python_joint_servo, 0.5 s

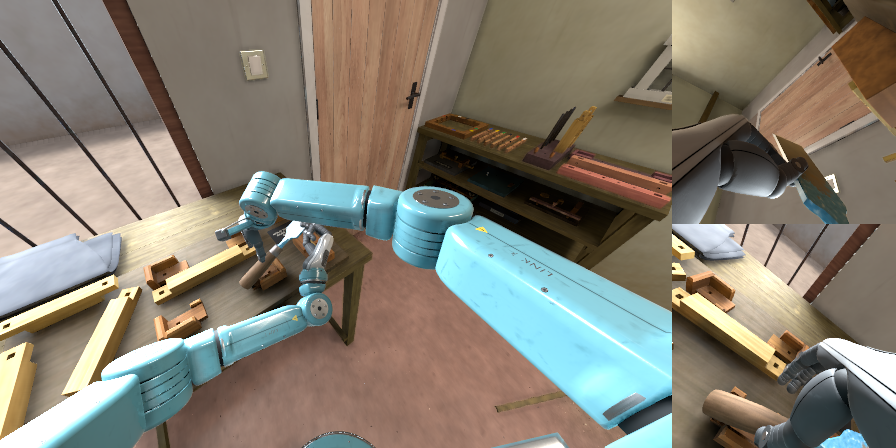R joints 86 -7 -89 59 62 -60 46, 552 133 133, -14 3 -99, 89 45 -11, 53, tips 15 13 124, 21 81 125, 4 81 125. L joints 49 5 -84 69 -76 -71 39, 599 9 160, 85 50 17, -40 82 -40, 0, tips 36 -52 119, 18 -46 122, 7 -45 63. Torso joints 314. Base. Head -9 43. Camera 148 -12 575, 72 -11 -68, -15 -99 0
right.servo_j([1.506, -0.122, -1.556, 1.021, 1.089, -1.050, 0.803])
right.gripper.move(0.053)
right.move_thumb(0.015, 0.013, 0.124)
right.move_index(0.021, 0.081, 0.125)
right.move_middle(0.004, 0.081, 0.125)
left.servo_j([0.853, 0.087, -1.463, 1.208, -1.332, -1.239, 0.682])
left.gripper.move(0.000)
left.move_thumb(0.036, -0.052, 0.119)
left.move_index(0.018, -0.046, 0.122)
left.move_middle(0.007, -0.045, 0.063)
torso.move(0.314)
base.move(0.000, 0.000, 0.000)
head.move(-0.151, 0.749)

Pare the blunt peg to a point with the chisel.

right.servo_j([1.447, -0.149, -1.596, 0.974, 1.050, -1.014, 0.753])
right.gripper.move(0.054)
right.move_index(0.021, 0.082, 0.125)
left.servo_j([0.854, 0.089, -1.463, 1.212, -1.332, -1.238, 0.677])
left.move_thumb(0.019, -0.061, 0.115)
left.move_index(0.020, -0.035, 0.117)
